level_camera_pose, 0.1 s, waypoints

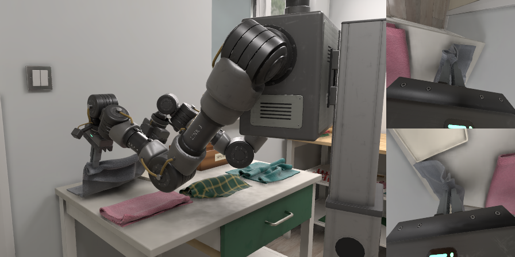R -185 275 1178, -45 89 7, 64 38 -67, 6. L -327 275 1042, -25 93 27, -64 -37 67, 6. Base. Camera 410, 0 15 99, 100 0 0
R454569545455589507564538433006 L418569510475593527436463567006 B500500500

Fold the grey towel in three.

R457570542456589507564538433000 L421570508475593527436463567000 B500500499
